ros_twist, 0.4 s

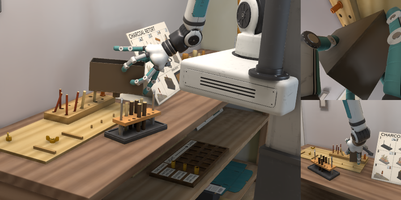R 611 -116 152, 62 50 -60, -62 79 2, 72, tips 0 -47 146, 92 -29 144, 26 34 147, -27 34 146, -98 -32 141. Base. Camera -531 1188 580, 60 -75 -29, -77 -64 6

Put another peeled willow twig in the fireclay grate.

twist: {linear: {x: -0.005, y: -0.002, z: 0.000}, angular: {x: 0.00, y: 0.01, z: -0.02}}
gripper: {position: 0.058}
thumb: {thumb_x: 0.000, thumb_y: 0.000, thumb_z: 0.000}
index: {index_x: 0.000, index_y: 0.000, index_z: 0.000}
middle: {middle_x: 0.000, middle_y: 0.000, middle_z: 0.000}
ring: {ring_x: 0.000, ring_y: 0.000, ring_z: 0.000}
little: {little_x: 0.000, little_y: 0.000, little_z: 0.000}
cmd_vel: {linear: {x: 0.000, y: 0.000}, angular: {z: 0.000}}
